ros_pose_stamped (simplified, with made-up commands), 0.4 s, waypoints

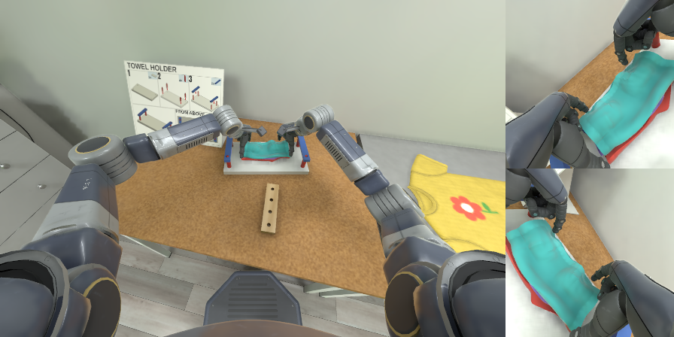R 636 -138 864, 0 0 -100, 93 37 0, 61, tips 15 -5 124, 15 98 125, 6 44 74, -10 41 66, -21 39 60. L 628 31 865, 0 0 -100, -96 27 0, 61, tips 15 5 125, 15 -98 125, 6 -44 74, -9 -40 65, -21 -39 59. Base. Head 0 52. Camera 110 0 1373, 62 0 -79, 0 -100 0
right_pose: {position: {x: 0.6362, y: -0.1378, z: 0.8644}, orientation: {x: 0.562, y: 0.827, z: 0.000, w: 0.001}}
right_gripper: {position: 0.0606}
right_thumb: {thumb_x: 0.0148, thumb_y: -0.0046, thumb_z: 0.1240}
right_index: {index_x: 0.0146, index_y: 0.0984, index_z: 0.1251}
right_middle: {middle_x: 0.0063, middle_y: 0.0436, middle_z: 0.0741}
right_ring: {ring_x: -0.0098, ring_y: 0.0407, ring_z: 0.0656}
right_little: {little_x: -0.0210, little_y: 0.0391, little_z: 0.0597}
left_pose: {position: {x: 0.6285, y: 0.0311, z: 0.8654}, orientation: {x: -0.603, y: 0.798, z: 0.000, w: 0.000}}
left_gripper: {position: 0.0611}
left_thumb: {thumb_x: 0.0148, thumb_y: 0.0050, thumb_z: 0.1246}
left_index: {index_x: 0.0152, index_y: -0.0985, index_z: 0.1252}
left_middle: {middle_x: 0.0064, middle_y: -0.0436, middle_z: 0.0742}
left_ring: {ring_x: -0.0095, ring_y: -0.0401, ring_z: 0.0653}
left_little: {little_x: -0.0214, little_y: -0.0395, little_z: 0.0590}
base: {forward: 0.0000, left: 0.0000, turn_left: 0.000}
head: {pan: 0.001, tilt: 0.901}

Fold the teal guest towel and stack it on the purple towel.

right_pose: {position: {x: 0.6363, y: -0.1382, z: 0.8972}, orientation: {x: 0.562, y: 0.827, z: 0.000, w: 0.001}}
right_thumb: {thumb_x: 0.0149, thumb_y: -0.0047, thumb_z: 0.1239}
right_middle: {middle_x: 0.0063, middle_y: 0.0436, middle_z: 0.0735}
right_ring: {ring_x: -0.0099, ring_y: 0.0407, ring_z: 0.0650}
right_little: {little_x: -0.0215, little_y: 0.0391, little_z: 0.0590}
left_pose: {position: {x: 0.6282, y: 0.0310, z: 0.8976}, orientation: {x: -0.603, y: 0.798, z: -0.001, w: 0.000}}
left_gripper: {position: 0.0606}
left_thumb: {thumb_x: 0.0151, thumb_y: 0.0045, thumb_z: 0.1239}
left_index: {index_x: 0.0153, index_y: -0.0986, index_z: 0.1252}
left_middle: {middle_x: 0.0064, middle_y: -0.0436, middle_z: 0.0736}
left_ring: {ring_x: -0.0095, ring_y: -0.0401, ring_z: 0.0655}
left_little: {little_x: -0.0211, little_y: -0.0395, little_z: 0.0586}
base: {forward: 0.0000, left: 0.0001, turn_left: 0.000}
